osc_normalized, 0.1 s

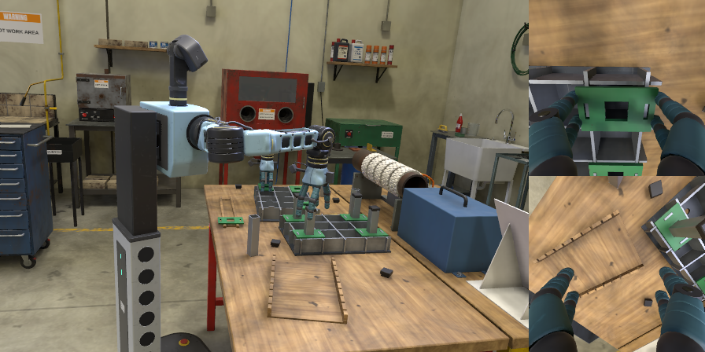R 273 -509 213, 0 0 -100, 91 41 0, 112, tips 19 -64 131, 19 64 131, -19 64 131, -19 -64 131. L 576 164 68, 0 0 -100, 50 87 0, 95, tips 19 55 131, 19 -56 132, -19 -56 132, -19 55 132. Base. Camera -547 -1387 619, 56 79 -25, 82 -57 6

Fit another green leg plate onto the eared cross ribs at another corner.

[0.000, 0.000, 0.000, 0.000, 0.000, 0.000, -1.00, 0.000, 0.000, 0.000, 0.000, 0.000, 0.000, 0.000, 0.000, 0.000, 0.000, 0.000, 0.000, 0.001, -0.003, -0.005, 0.000, 0.000, 0.000, -0.43, 0.000, 0.000, 0.000, 0.000, 0.000, 0.000, 0.000, 0.000, 0.000, 0.000, 0.000, 0.000, 0.000, 0.000, 0.000]
